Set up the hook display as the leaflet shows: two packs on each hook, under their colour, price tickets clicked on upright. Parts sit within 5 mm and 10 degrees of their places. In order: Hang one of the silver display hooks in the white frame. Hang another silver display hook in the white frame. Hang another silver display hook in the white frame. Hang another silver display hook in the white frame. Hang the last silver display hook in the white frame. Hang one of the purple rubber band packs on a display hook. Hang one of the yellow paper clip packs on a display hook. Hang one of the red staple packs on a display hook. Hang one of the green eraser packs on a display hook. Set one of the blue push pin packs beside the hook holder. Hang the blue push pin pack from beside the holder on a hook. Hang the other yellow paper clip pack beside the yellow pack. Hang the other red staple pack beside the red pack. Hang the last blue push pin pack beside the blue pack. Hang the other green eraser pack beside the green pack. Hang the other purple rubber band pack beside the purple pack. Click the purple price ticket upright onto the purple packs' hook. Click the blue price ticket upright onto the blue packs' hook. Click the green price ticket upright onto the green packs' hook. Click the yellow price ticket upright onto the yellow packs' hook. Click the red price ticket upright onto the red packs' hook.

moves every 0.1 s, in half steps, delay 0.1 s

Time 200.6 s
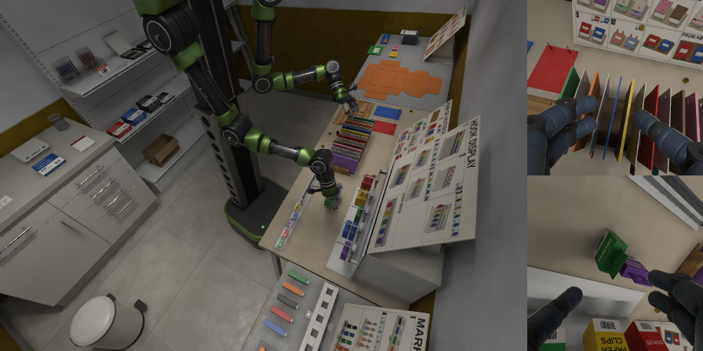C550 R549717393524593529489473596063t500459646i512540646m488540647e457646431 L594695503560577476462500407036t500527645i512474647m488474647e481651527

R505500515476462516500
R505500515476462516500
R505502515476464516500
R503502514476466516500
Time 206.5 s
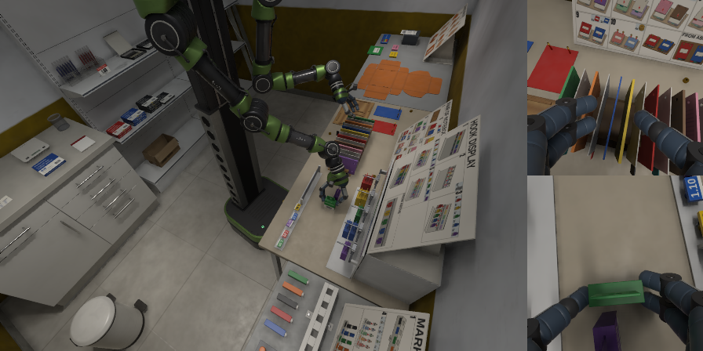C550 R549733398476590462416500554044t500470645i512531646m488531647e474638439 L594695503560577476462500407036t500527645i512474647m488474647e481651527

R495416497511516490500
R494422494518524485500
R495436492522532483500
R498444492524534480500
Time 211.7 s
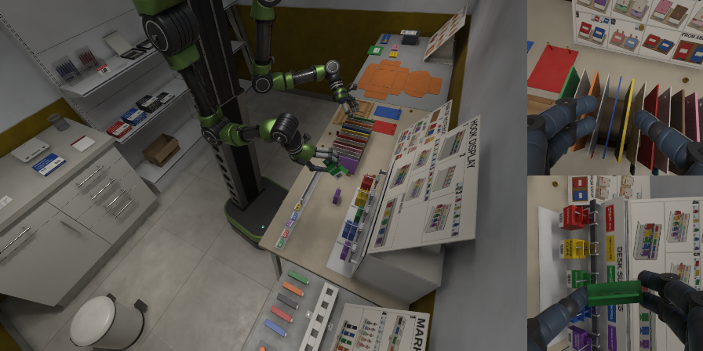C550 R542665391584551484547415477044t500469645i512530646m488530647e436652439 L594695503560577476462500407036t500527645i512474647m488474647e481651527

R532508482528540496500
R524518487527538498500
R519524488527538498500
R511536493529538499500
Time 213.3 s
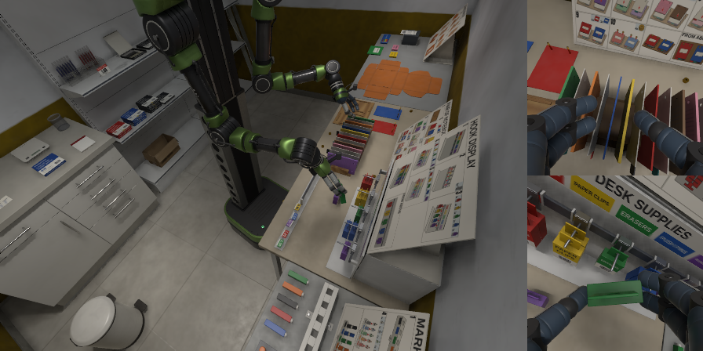C550 R551691384557572460489459410044t500469645i512530646m488530647e443650435 L594695503560577476462500407036t500527645i512474647m488474647e481651527

R500550496535532505500
R499550495536532503500
R499552495534534502500
R499550495534534502500
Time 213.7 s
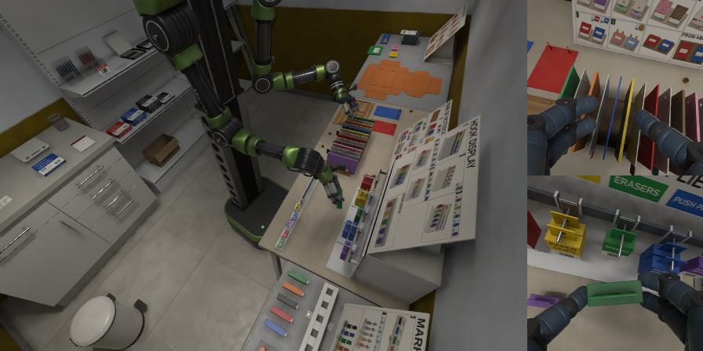C550 R551700383548581466472477407044t500469645i512530646m488530647e447649432 L594695503560577476462500407036t500527645i512474647m488474647e481651527

R503550495533532504500
R519548484530528504500
R537542473524522503500
R546532470515514502500
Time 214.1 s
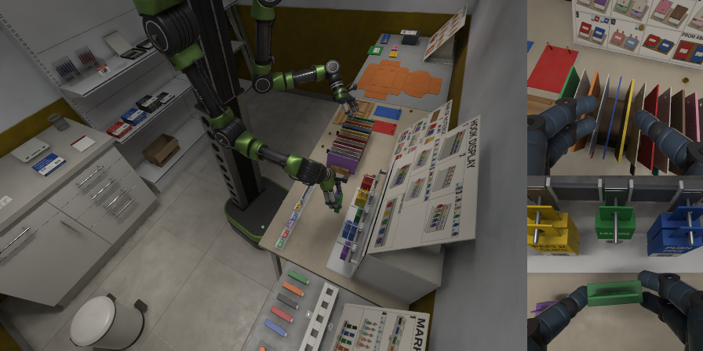C550 R552709382540588474455495411044t500469645i512530646m488530647e451647429 L594695503560577476462500407036t500527645i512474647m488474647e481651527

R543520475
R528508484503502499500
hold
hold
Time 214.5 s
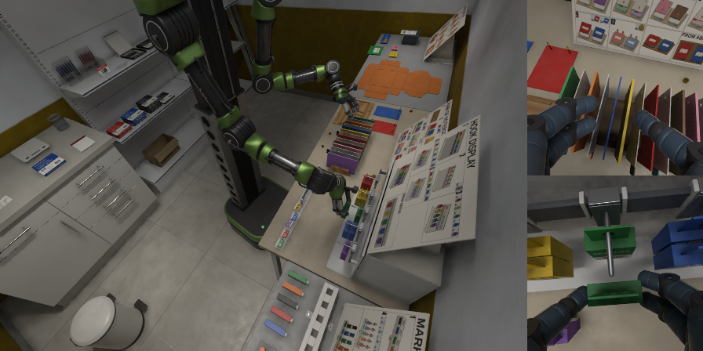C550 R559714377538590478450500414044t500469645i512530646m488530647e460642422 L594695503560577476462500407036t500527645i512474647m488474647e481651527

hold
hold
hold
hold
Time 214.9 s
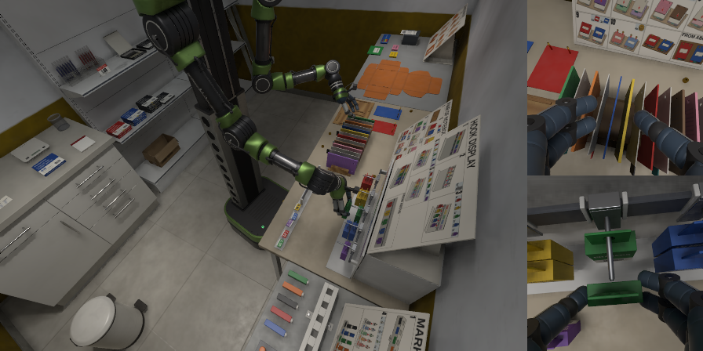C550 R559714377538590478450500414044t500469645i512530646m488530647e460642422 L594695503560577476462500407036t500527645i512474647m488474647e481651527

hold
R501498503
R501498503
hold
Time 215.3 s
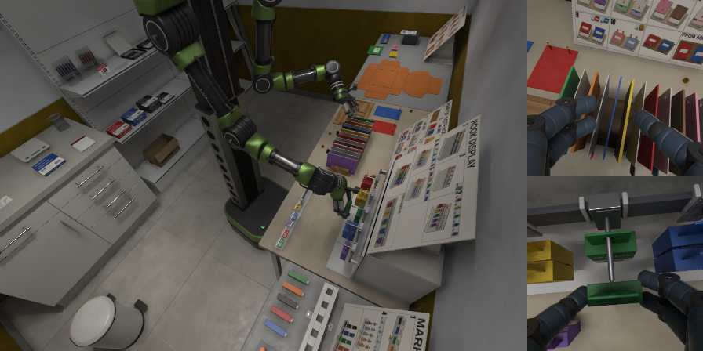C550 R560714377538590478450500414044t500469645i512530646m488530647e461642422 L594695503560577476462500407036t500527645i512474647m488474647e481651527

hold
hold
R505496496
R511496490
R518494485
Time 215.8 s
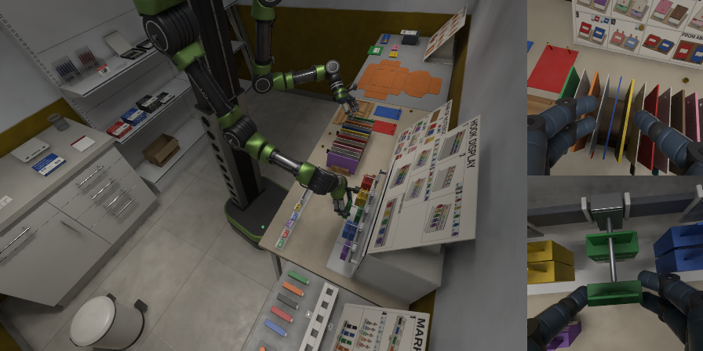C550 R560714377538590478450500414044t500469645i512530646m488530647e461642422 L594695503560577476462500407036t500527645i512474647m488474647e481651527

R519496484
R520498486
R516500489
R509500494
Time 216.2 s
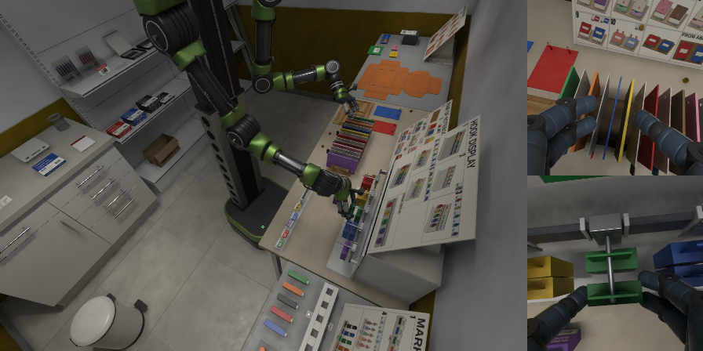C550 R563714374538590478450500414044t500469645i512530646m488530647e465639419 L594695503560577476462500407036t500527645i512474647m488474647e481651527

hold
hold
hold
hold
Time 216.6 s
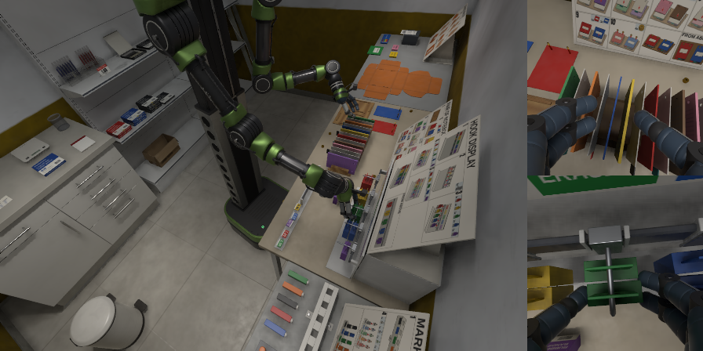C550 R565714373538590478450500414044t500469645i512530646m488530647e467638417 L594695503560577476462500407036t500527645i512474647m488474647e481651527

hold
hold
hold
hold
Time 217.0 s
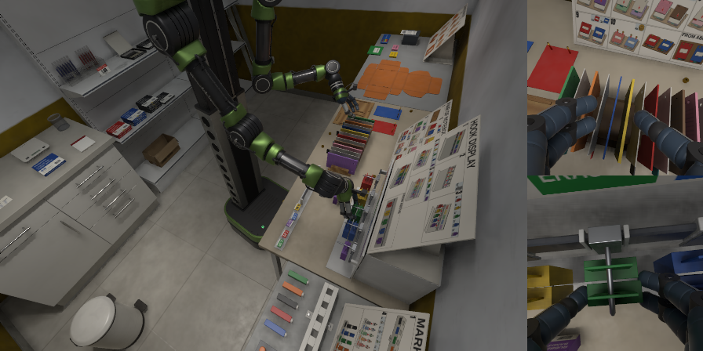C550 R565714373538590478450500414044t500469645i512530646m488530647e467638417 L594695503560577476462500407036t500527645i512474647m488474647e481651527

hold
hold
hold
hold
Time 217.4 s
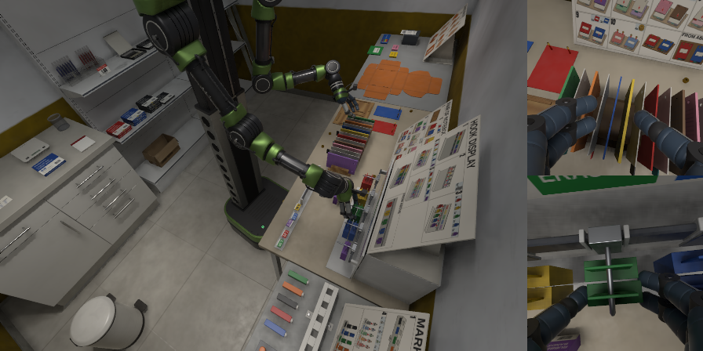C550 R565714373538590478450500414044t500469645i512530646m488530647e467638417 L594695503560577476462500407036t500527645i512474647m488474647e481651527

hold
hold
Rt500508498i500493498m500493498
Rt500499500i500499500m500499500
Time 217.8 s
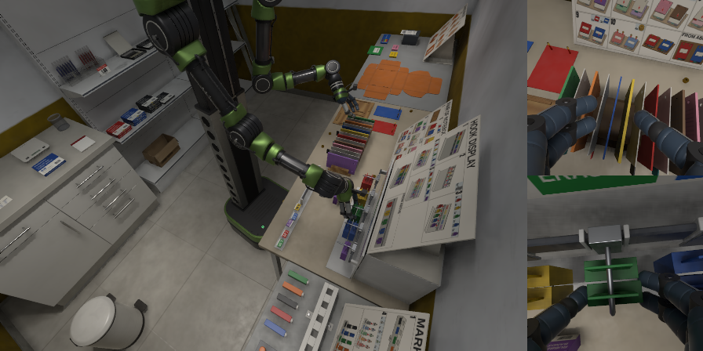C550 R565714373538590478450500414044t500469645i512530646m488530647e467638417 L594695503560577476462500407036t500527645i512474647m488474647e481651527

Rt500498500i500502500m500502500
Rt500498500i500503500m500503500
Rt500497500i500504500m500504500
Rt500493500i500508500m500508500
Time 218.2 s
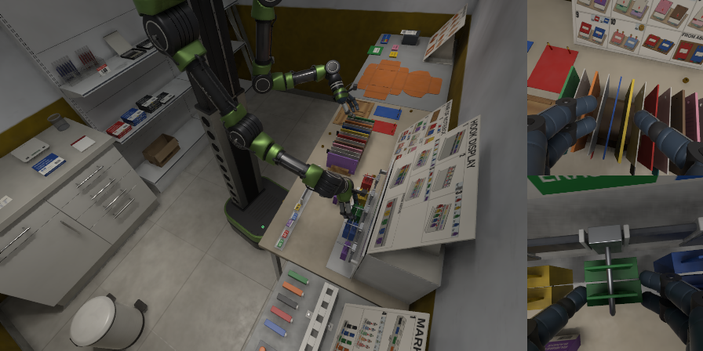C550 R565714373538590478450500414049t500466646i512532647m488532647e467638417 L594695503560577476462500407036t500527645i512474647m488474647e481651527

R497500501t500493500
hold
hold
hold
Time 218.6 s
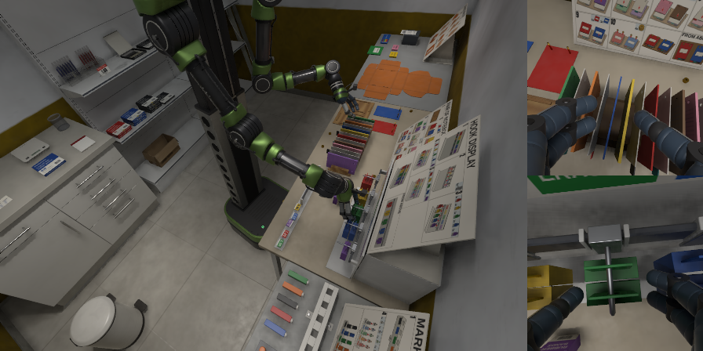C550 R565714373538590478450500414062t500460646i512539647m488539647e467638417 L594695503560577476462500407036t500527645i512474647m488474647e481651527

R490494505
R478488513
R460482523
R445472532
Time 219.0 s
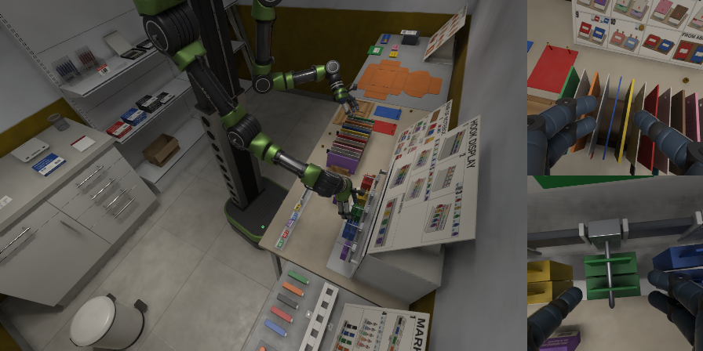C550 R563714374538590478450500414064t500459646i512540647m488540647e465639418 L594695503560577476462500407036t500527645i512474647m488474647e481651527

R432472547498500499500
R427476563496498495500
R437494581493498489500
R460514593489498479500
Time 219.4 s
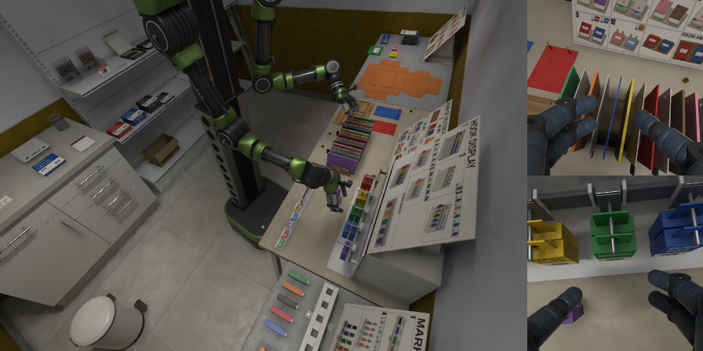C550 R552709383539589477450500413064t500459646i512540647m488540647e453646427 L594695503560577476462500407036t500527645i512474647m488474647e481651527

R481532596487498476500
R495542597486498473500
R498544592485498475500
R499542586487498476500
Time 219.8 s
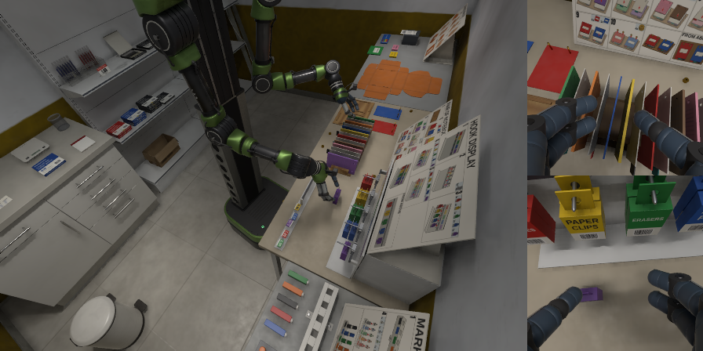C550 R549714399551581471451500413064t500459646i512540647m488540647e439651438 L594695503560577476462500407036t500527645i512474647m488474647e481651527

R499536574488498477500
R499528560491498480500
R497520540
hold
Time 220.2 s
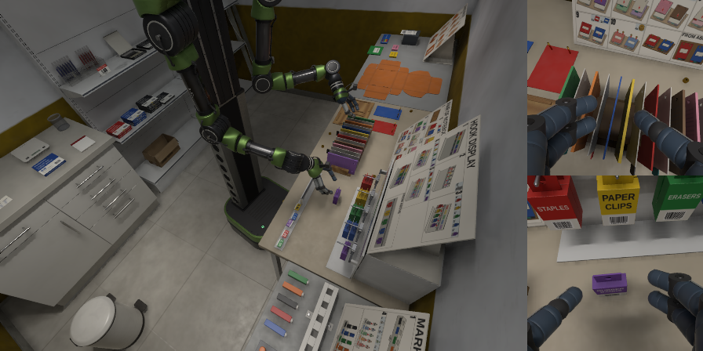C550 R550720410561572466452500412064t500459646i512540647m488540647e432652444 L594695503560577476462500407036t500527645i512474647m488474647e481651527

hold
hold
hold
R508524498
